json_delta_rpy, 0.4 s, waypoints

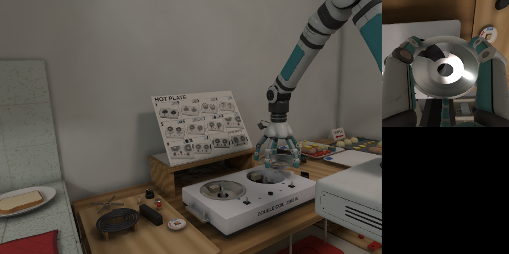R 526 -93 128, 0 -1 -100, -84 -54 1, 154, tips 0 -85 147, 81 -26 147, 50 68 147, -50 69 147, -81 -26 147. Base. Camera -144 675 446, 86 -49 -18, -50 -86 -5

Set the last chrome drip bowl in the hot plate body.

{"arm": {"position": {"x": 1.6, "y": 65.6, "z": -16.6}, "rotation": {"roll": 0.4, "pitch": 0.1, "yaw": -14.6}, "grip": 0.88, "thumb": {"thumb_x": 0.0, "thumb_y": 11.2, "thumb_z": 2.7}, "index": {"index_x": -18.1, "index_y": 7.8, "index_z": 4.0}, "middle": {"middle_x": -12.2, "middle_y": -16.8, "middle_z": 4.0}, "ring": {"ring_x": 11.7, "ring_y": -15.3, "ring_z": 4.0}, "little": {"little_x": 18.1, "little_y": 8.3, "little_z": 3.9}}, "base": {"forward": 0.3, "left": 0.1, "turn_left": 0.0}}
